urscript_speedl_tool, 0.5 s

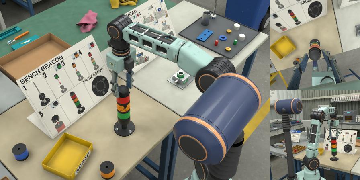R -51 844 856, 0 100 0, 70 0 71, 59. Base. Camera 1100, 0 71 71, 100 0 0

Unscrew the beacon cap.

speedl(in_tool([0.000, 0.000, -0.006, 0.00, 0.00, 0.66]), a=5)
rq_move(144)
set_base([0.000, 0.000, 0.000])
